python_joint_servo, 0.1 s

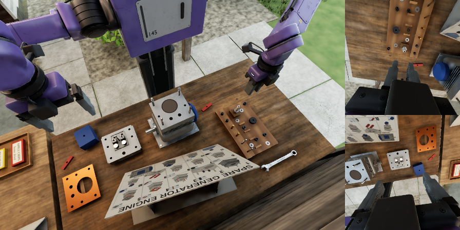R joints 143 82 65 114 -13 -146 93, 390 -380 1177, 0 0 -100, 0 -100 0, 94. L joints 110 53 70 115 -51 -99 89, 453 194 1014, 0 1 -100, 0 -100 -1, 24. Torso joints 792. Base. Camera 673 -217 1539, -43 16 -89, 43 90 -4
right.servo_j([2.496, 1.432, 1.128, 1.996, -0.231, -2.550, 1.623])
right.gripper.move(0.094)
left.servo_j([1.918, 0.932, 1.229, 2.008, -0.883, -1.729, 1.561])
left.gripper.move(0.024)
torso.move(0.792)
base.move(0.000, 0.000, 0.000)

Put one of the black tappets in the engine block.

right.servo_j([2.497, 1.432, 1.128, 1.994, -0.229, -2.551, 1.624])
left.servo_j([1.797, 0.836, 1.192, 2.019, -1.062, -1.571, 1.612])
